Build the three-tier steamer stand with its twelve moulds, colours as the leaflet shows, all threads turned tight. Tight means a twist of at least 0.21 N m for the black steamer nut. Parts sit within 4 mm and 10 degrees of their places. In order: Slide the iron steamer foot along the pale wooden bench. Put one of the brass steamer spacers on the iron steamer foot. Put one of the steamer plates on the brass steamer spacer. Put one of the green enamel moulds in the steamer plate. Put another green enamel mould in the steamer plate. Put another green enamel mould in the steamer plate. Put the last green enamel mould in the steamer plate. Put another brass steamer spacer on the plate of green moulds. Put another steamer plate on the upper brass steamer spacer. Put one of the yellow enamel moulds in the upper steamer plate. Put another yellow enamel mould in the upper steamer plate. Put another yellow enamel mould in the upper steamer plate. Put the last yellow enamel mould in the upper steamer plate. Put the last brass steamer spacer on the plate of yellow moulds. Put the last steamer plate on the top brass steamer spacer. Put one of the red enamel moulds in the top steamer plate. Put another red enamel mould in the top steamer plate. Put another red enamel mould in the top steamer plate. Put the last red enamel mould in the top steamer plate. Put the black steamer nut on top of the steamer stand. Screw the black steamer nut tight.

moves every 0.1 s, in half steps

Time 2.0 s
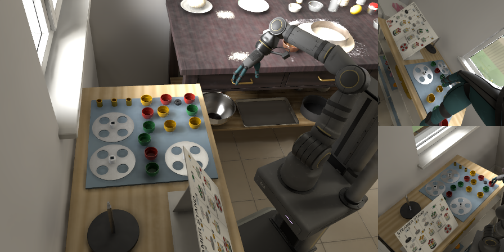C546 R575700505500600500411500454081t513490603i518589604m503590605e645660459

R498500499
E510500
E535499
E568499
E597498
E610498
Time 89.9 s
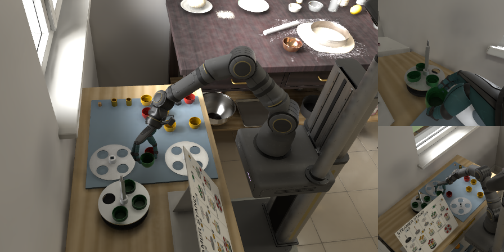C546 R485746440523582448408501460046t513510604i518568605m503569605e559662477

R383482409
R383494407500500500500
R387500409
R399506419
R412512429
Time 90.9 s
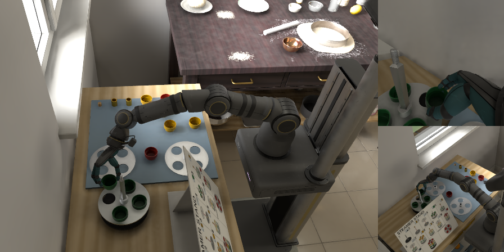C546 R454748416524582448409501460046t512510605i518568605m503569605e541691462

hold
hold
R500500502
R500500500
R500500486t502514498
R502502470502500500500
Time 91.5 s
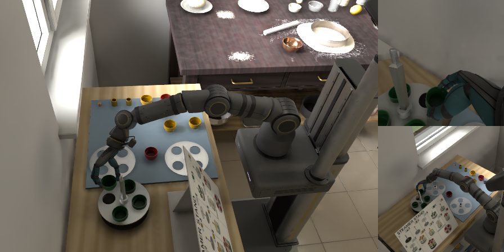C546 R454749415524582448408501460046t511510605i518568605m503569605e541691462

R502504458
R502506456
R502508462502500500500
R500512472
R500516482
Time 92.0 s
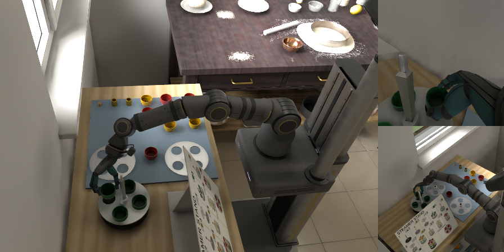C546 R454750408524583449408502460046t512510605i518568605m503569605e541693458

R500520490
R500520496
R502522500
R500524502
R500526502
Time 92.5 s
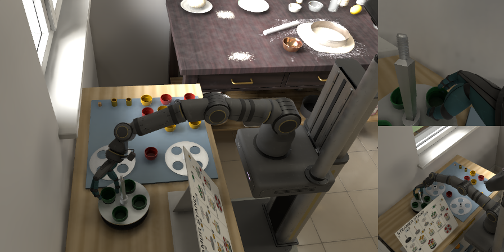C546 R454754407524583449409502460046t512510605i518568605m503569605e540696457

R500524502
R500520502
R500514502
hold
hold
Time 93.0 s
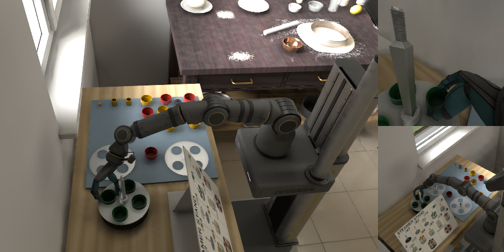C546 R454758407524583449408502460046t512510605i518568605m503569605e540699457

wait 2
R502500502500500498500t501507500i500495500m500497500
Rt500501500i500499500m500499500
R502498502t500499500i500501500m500501500
R500492502t500499500i500502500m500502500
R500474506t500498500i500502500m500503500
